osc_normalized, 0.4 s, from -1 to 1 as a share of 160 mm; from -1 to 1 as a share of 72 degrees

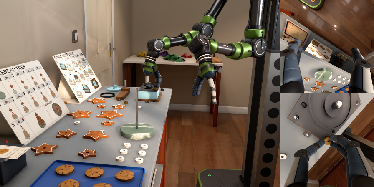R 553 65 939, -23 -20 -95, -72 -62 31, 12, tips 0 -15 145, 12 14 146, -12 15 147. L 336 446 983, 0 0 -100, -39 92 0, 126, tips 0 75 145, 12 -74 147, -12 -74 147. Base. Camera 574 1664 1302, 4 -97 -25, -100 -4 1

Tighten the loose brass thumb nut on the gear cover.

[-0.001, 0.002, 0.001, -0.001, 0.001, 0.037, 0.66, 0.000, -0.023, 0.003, 0.000, 0.023, 0.003, 0.000, 0.022, 0.003, -0.001, 0.002, -0.001, 0.000, 0.000, 0.000, -1.00, 0.000, 0.000, 0.000, 0.000, 0.000, 0.000, 0.000, 0.000, 0.000, 0.000, 0.000, 0.000]
